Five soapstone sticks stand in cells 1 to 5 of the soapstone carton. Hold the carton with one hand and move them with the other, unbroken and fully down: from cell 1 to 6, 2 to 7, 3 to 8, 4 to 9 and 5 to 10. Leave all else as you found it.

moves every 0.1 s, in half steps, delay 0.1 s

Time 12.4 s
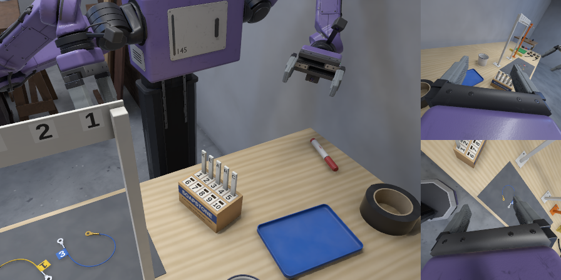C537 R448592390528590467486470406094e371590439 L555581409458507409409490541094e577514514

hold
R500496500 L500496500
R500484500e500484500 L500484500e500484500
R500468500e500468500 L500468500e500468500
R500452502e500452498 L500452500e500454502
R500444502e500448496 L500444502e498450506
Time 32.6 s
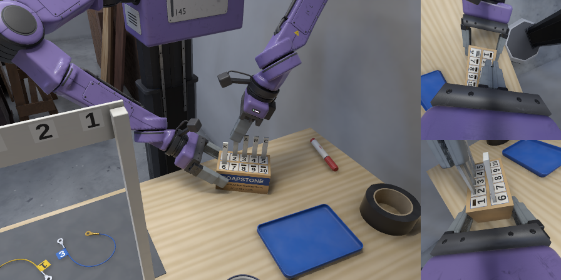C537 R514641404586550489487500401082e409553401 L518616410466594504513500599004e570525473

L500436500e505468514
L500434500e505468514
L500440500e504474512
L500454500
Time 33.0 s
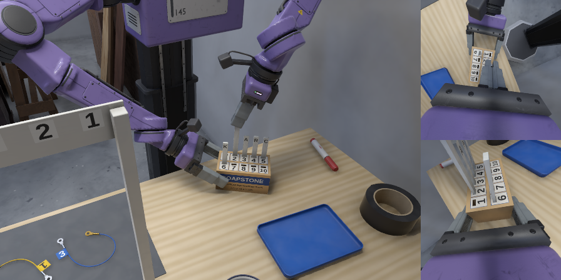C537 R514641404586550489487500401082e409553401 L518605410466594504513500599004e571519476

L498470496
L497484480
L495492462
L494500454
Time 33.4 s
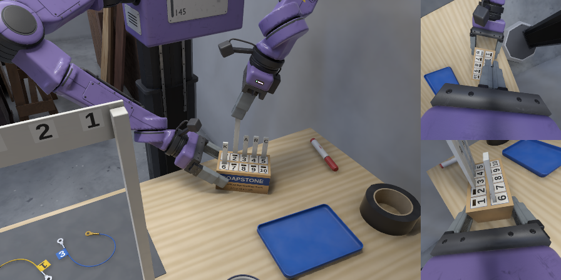C537 R514641404586550489487500401082e409553401 L518601406466594505513500599004e569519475

L493508460
L497510474
L500510490
L500506498
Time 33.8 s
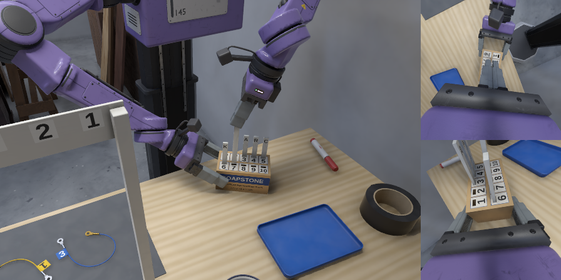C537 R514641404586550489487500401082e409553401 L517603401466594505513500599004e565523471

L500504502
L500502500
hold
hold
hold
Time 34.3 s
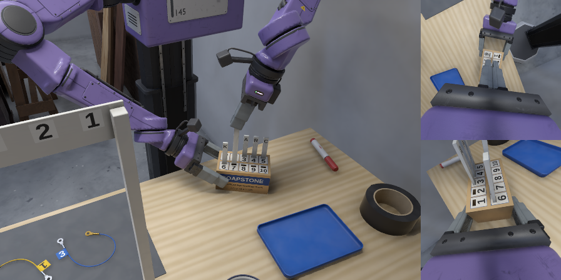C537 R514641404586550489487500401082e409553401 L517603401466594504513500599004e565523471

L500502502
L500504502
L502508502
L500510500
L500510500
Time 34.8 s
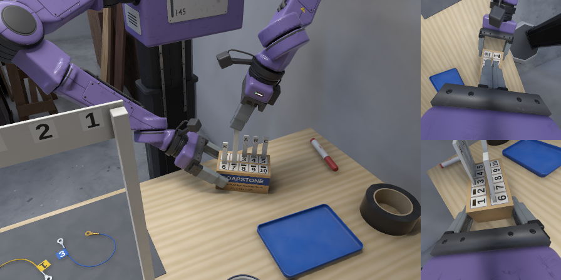C537 R514641404586550489487500401082e409553401 L517605401466594504513500599004e566523471

hold
hold
hold
L500510500
L500524500
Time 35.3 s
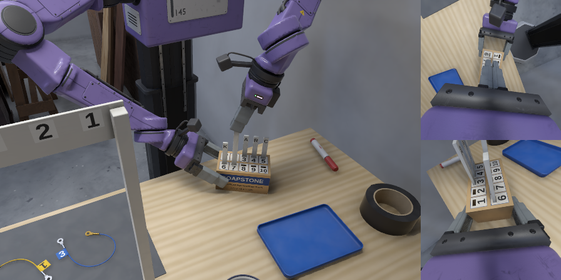C537 R514641404586550489487500401082e409553401 L517605401466594504513500599004e565524471

L500540500
L500548500e500530492
L500552500e500534492
L500550500e498532492
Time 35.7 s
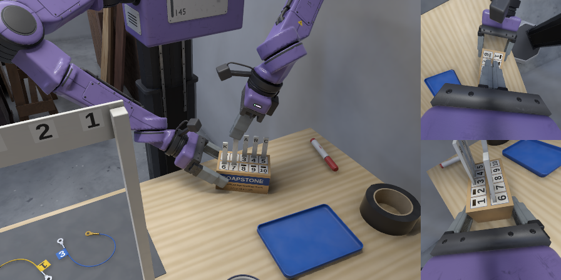C537 R514641404586550489487500401082e409553401 L517613401466594505513500599004e565529469

L502538500e498524494
L500524500
L500510500
hold
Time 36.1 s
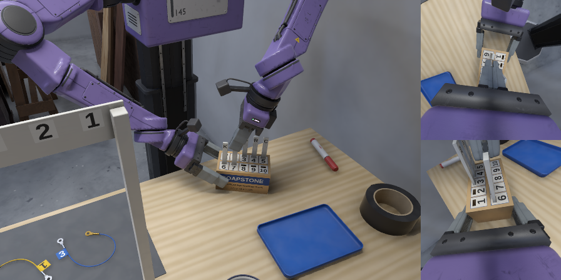C537 R514641404586550489487500401082e409553401 L517619401466594504513500599004e565532469

hold
L502502500500500500516
hold
hold
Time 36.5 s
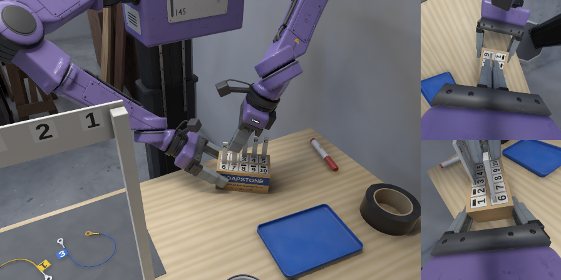C537 R514641404586550489487500401082e409553401 L517620401466594504513500599020e565533469

hold
L500490502
L500476500
L504464504
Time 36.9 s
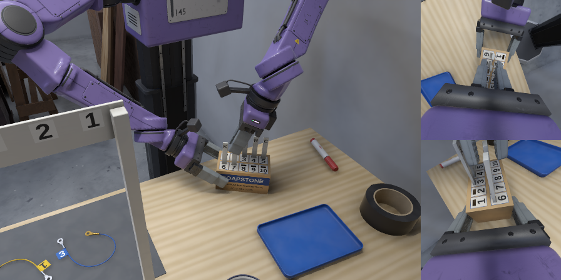C537 R514641404586550489487500401082e409553401 L517619401466594504513500599020e565531469

L510460512
L519466525
L531480535
L533504537
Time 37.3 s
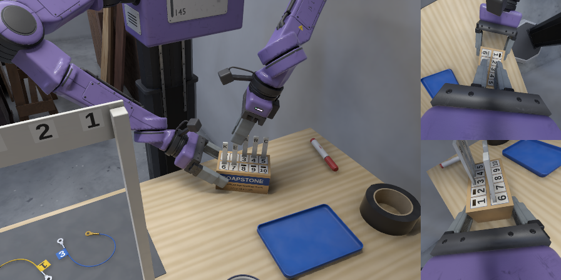C537 R514641404586550489487500401082e409553401 L520612405467594504513501599020e569525472

L527526529
L517536519e518516505
L510536508e510522498
L502528504
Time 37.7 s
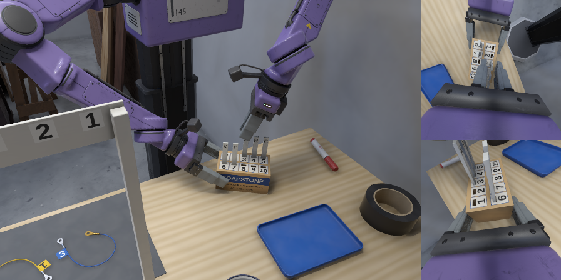C537 R514641404586550489487500401082e409553401 L524616409466594504513500599020e573526474

L500516502
L500508500
L500502500
hold
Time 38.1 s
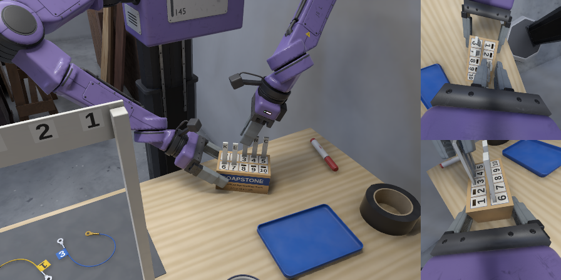C537 R514641404586550489487500401082e409553401 L524619409466594504513500599020e573528474

hold
L500500500500500500480
hold
hold
hold
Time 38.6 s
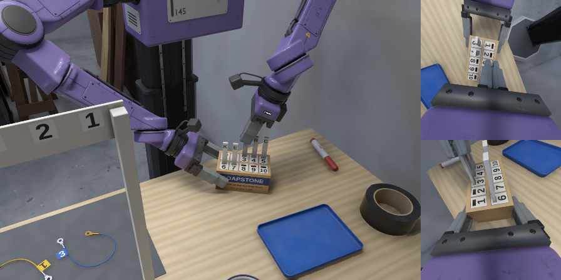C537 R514641404586550489487500401082e409553401 L524619409466594504513500599004e573528474

L500492500
L500478500
L500458500
L500440502
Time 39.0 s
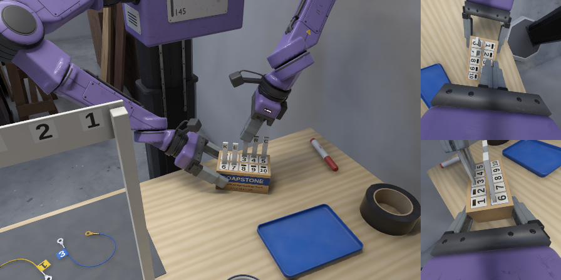C537 R514641404586550489487500401082e409553401 L524616409466594504513500599004e573525474

L500434500
L500436500e503470514
L500448500e504480510
L500462498
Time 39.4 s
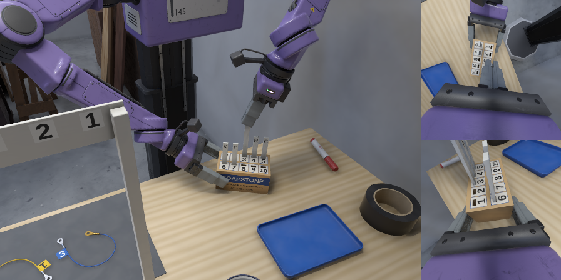C537 R514641404586550489487500401082e409553401 L524604409466594504513500599004e574519477

L498476488
L495488470
L494498458
L494506456
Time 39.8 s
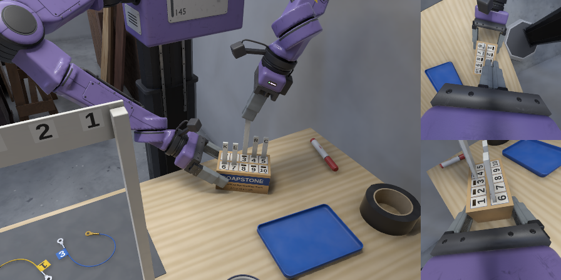C537 R514641404586550489487500401082e409553401 L523601404466594505513500599004e571520475

L495510466
L499510482
L500508494
hold
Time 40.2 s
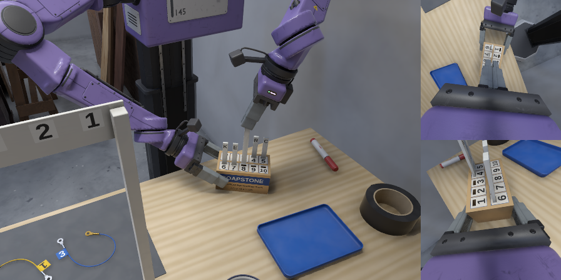C537 R514641404586550489487500401082e409553401 L523603400466594504513500599004e568523472

L500502500
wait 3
L502502502
L502504502
L502506502
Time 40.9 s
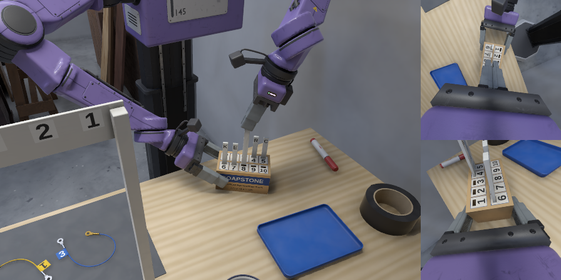C537 R514641404586550489487500401082e409553401 L523603400466594504513500599004e568524472

L500510500
L500510500
hold
hold
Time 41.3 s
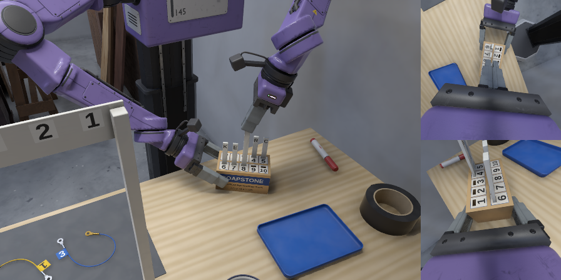C537 R514641404586550489487500401082e409553401 L523605400466594504513500599004e568524472

hold
L500512500
L500524500
L500540500
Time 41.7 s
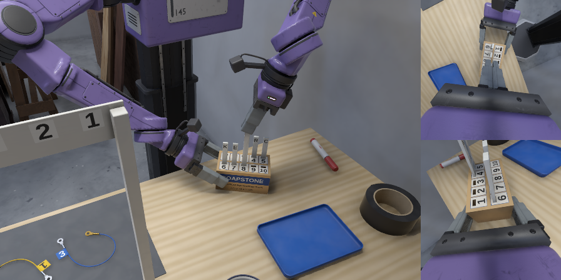C537 R514641404586550489487500401082e409553401 L523607400466594504513500599004e568525472

L500548502e502532492
L500552502
L500550500
L502538500
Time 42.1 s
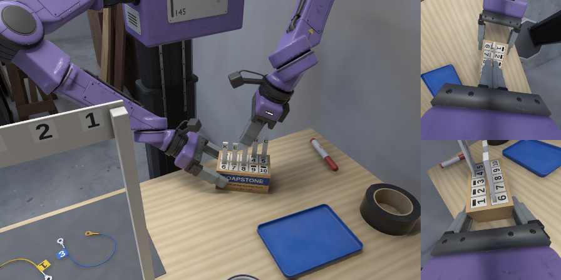C537 R514641404586550489487500401082e409553401 L523617400466594504513500599004e568531470

L500524500
hold
hold
L500500500
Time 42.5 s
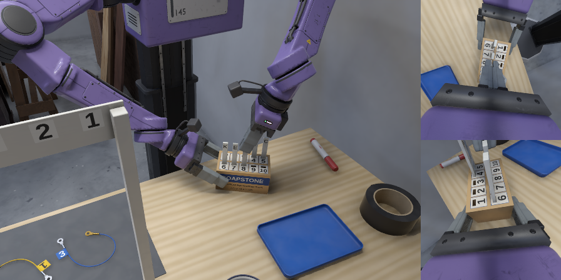C537 R514641404586550489487500401082e409553401 L523619400466594504513500599004e567533470

hold
hold
L500500500500500500516
hold
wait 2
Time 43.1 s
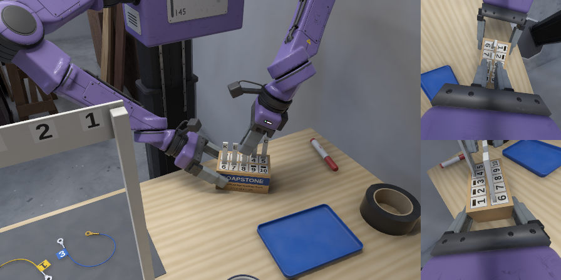C537 R514641404586550489487500401082e409553401 L523619400466594504513500599020e567533470

L500492500
L500478500
L504464504
L511458514
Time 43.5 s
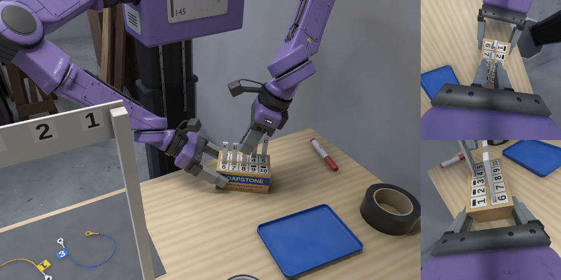C537 R514641404586550489487500401082e409553401 L523617400466594504513500599020e568531470

L521466525
L531482535
L533504535
L527524529e529504515
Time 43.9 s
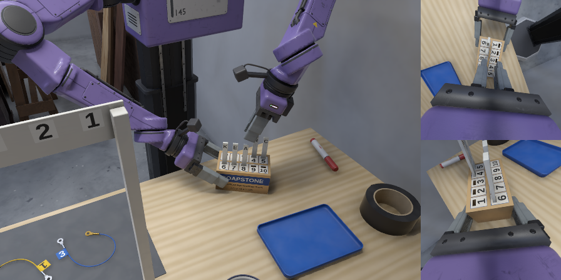C537 R514641404586550489487500401082e409553401 L527612405466594504513500599020e573525475

L517538521e520518507
L508538510
L502528504
L500516500
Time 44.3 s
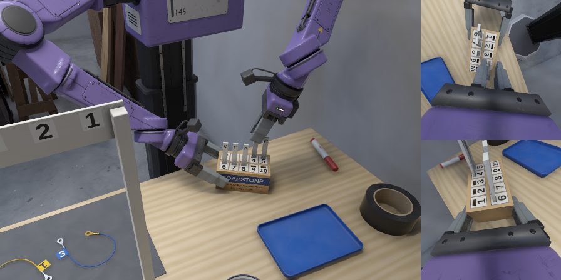C537 R514641404586550489487500401082e409553401 L530618408466594504513500599020e576528475

hold
hold
hold
hold
L498500498500500500480
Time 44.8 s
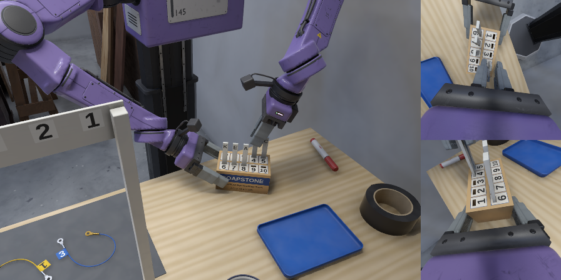C537 R514641404586550489487500401082e409553401 L530619408466594504513500599020e575528475

hold
hold
hold
L500496500
L500484500
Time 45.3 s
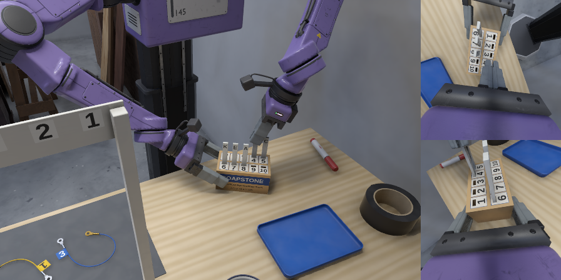C537 R514641404586550489487500401082e409553401 L530619408466594504513500599004e575528475

L500468500
L500450500
L500436502
L500434500e505468514
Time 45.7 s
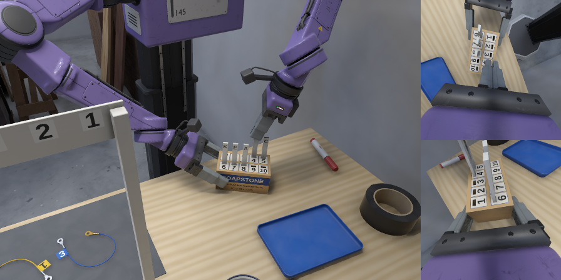C537 R514641404586550489487500401082e409553401 L530613408466594504513500599004e575523477

L500440500
L500456498
L498470496
L497484480
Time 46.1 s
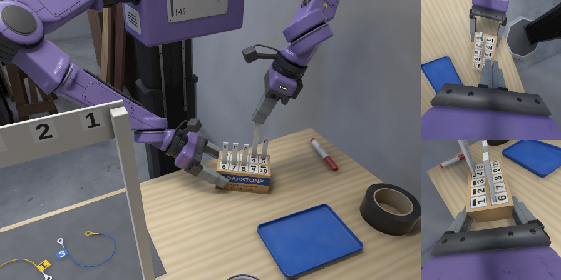C537 R514641404586550489487500401082e409553401 L530603408466594504513500599004e576519478

L495492464
L494502456
L494508458
L497510474
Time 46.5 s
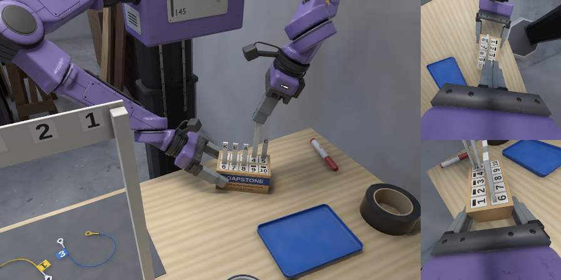C537 R514641404586550489487500401082e409553401 L529602401466594505513500599004e571523474

L500510488
hold
hold
L500502502
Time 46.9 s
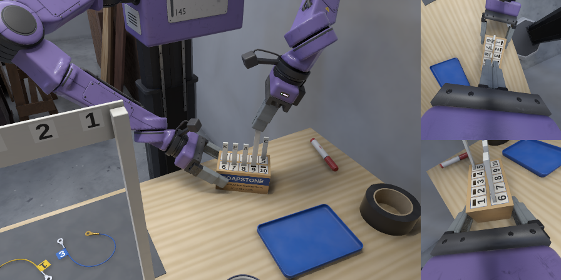C537 R514641404586550489487500401082e409553401 L529603399466594504513500599004e570524473

hold
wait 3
L500500500
L500504500
L500508500
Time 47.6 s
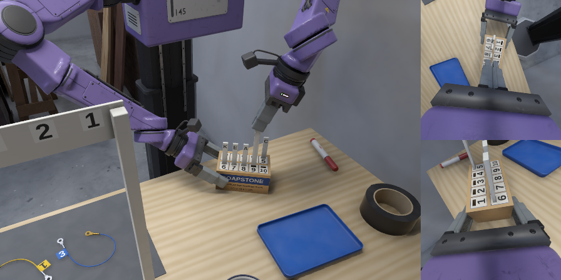C537 R514641404586550489487500401082e409553401 L529603399466594504513500599004e570524473

L500510500
hold
hold
hold
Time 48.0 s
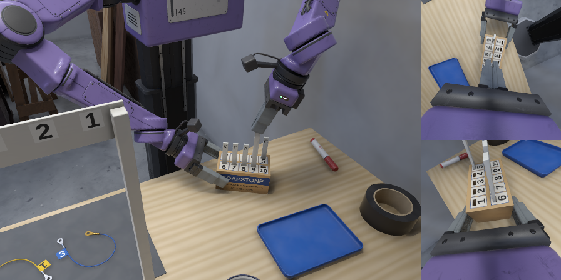C537 R514641404586550489487500401082e409553401 L529605399466594504513500599004e570525473

L500512502
L502526502
L502542500e502528494
L500550500
L500552500
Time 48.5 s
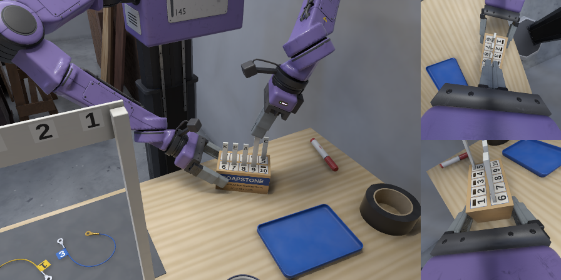C537 R514641404586550489487500401082e409553401 L529611399466594505513500599004e570529472

L500548500
L500536500
L500524500
hold
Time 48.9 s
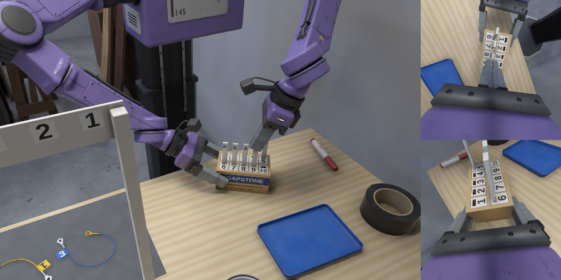C537 R514641404586550489487500401082e409553401 L529618399466594505513500599004e569533470

hold
hold
L500500500500500500516
hold
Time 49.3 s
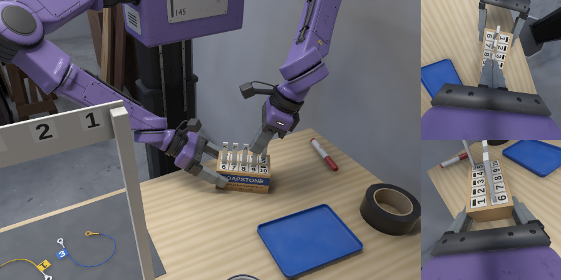C537 R514641404586550489487500401082e409553401 L529619399466594504513500599009e569533470

hold
hold
L500496502
L500484502
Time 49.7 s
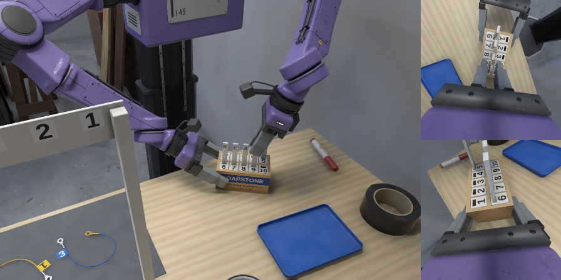C537 R514641404586550489487500401082e409553401 L529619399466594504513500599020e569533470

L502470502
L508462508
L515462519
L527474531e535472525
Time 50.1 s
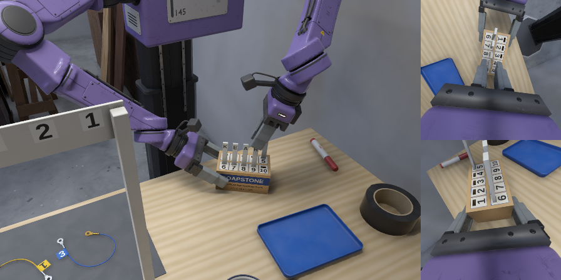C537 R514641404586550489487500401082e409553401 L530613401466594504513500599020e571528472

L533492537e543484530
L531516533e535500521
L521536523
L512558512
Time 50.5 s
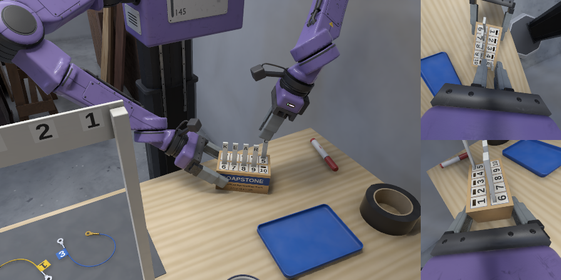C537 R514641404586550489487500401082e409553401 L535615407466594504513500599020e577527477

L504572506
L500566502
L500550500
L500530500
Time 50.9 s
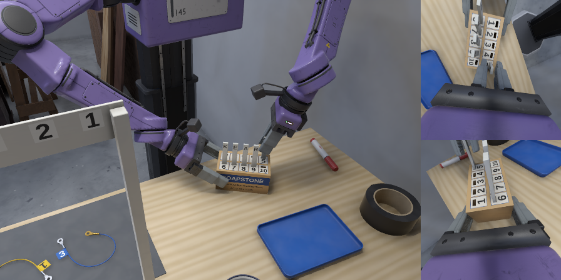C537 R514641404586550489487500401082e409553401 L536627407466594505513500599020e577534475

L500514500
hold
hold
hold
L500500500500500500480
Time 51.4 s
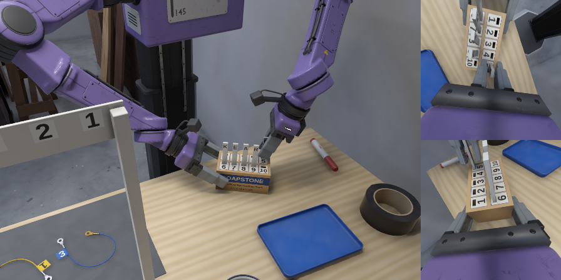C537 R514641404586550489487500401082e409553401 L536628407466594504513500599020e576535474

hold
hold
hold
L500498500
L500486502
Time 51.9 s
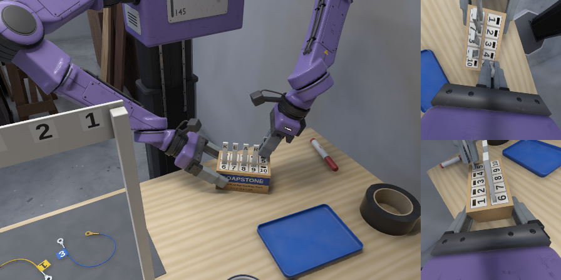C537 R514641404586550489487500401082e409553401 L536628407466594504513500599008e576535474

L500468502
L500448500e510472512
L500436500
L500434500
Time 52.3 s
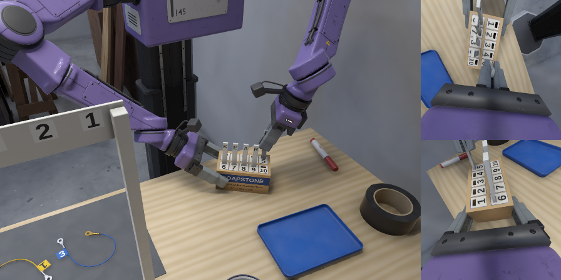C537 R514641404586550489487500401082e409553401 L536620407466594504513500599008e578530476

L500440500
L500454498
L500468494
L497484480
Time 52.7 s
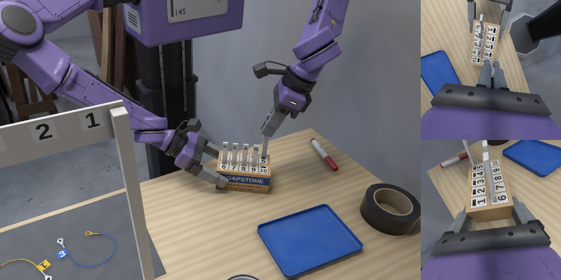C537 R514641404586550489487500401082e409553401 L536611407466594504513500599008e578524478

L495492462
L494502456
L493508460
L497510474
